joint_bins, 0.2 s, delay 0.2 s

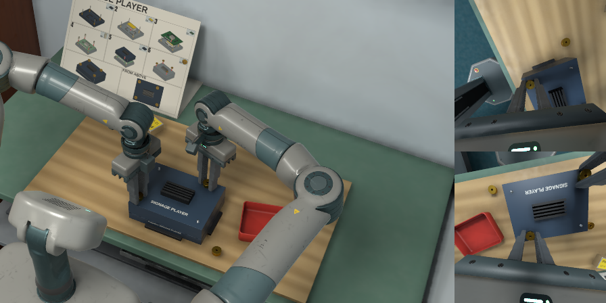R joints 105 21 -97 92 -76 88 -92, 618 -54 895, 0 0 -100, 30 95 0, 25. L joints 119 27 -111 117 -69 73 161, 499 85 893, 0 0 -100, 98 -20 0, 22. Torso joints 542. Base. Camera -455 -482 2214, 65 23 -72, 40 -91 7

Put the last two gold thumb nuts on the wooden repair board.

134 126 119 127 134 122 211 77 122 130 136 128 125 135 74 68 128 128 128 128
